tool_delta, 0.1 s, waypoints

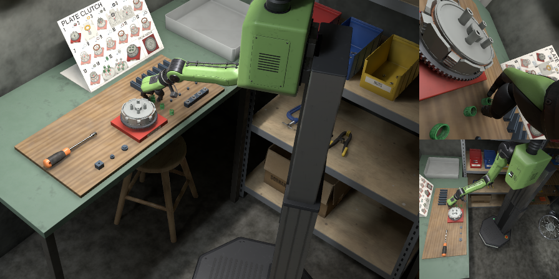R -165 1432 1731, 4 94 35, -99 0 12, 15, tips 15 26 124, 15 67 125, 7 44 74, -10 40 66. Base. Camera 2317, 3 69 73, 100 -4 0

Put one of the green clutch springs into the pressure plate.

R500501501500500500492t500505500i500496500m500500500r500500500
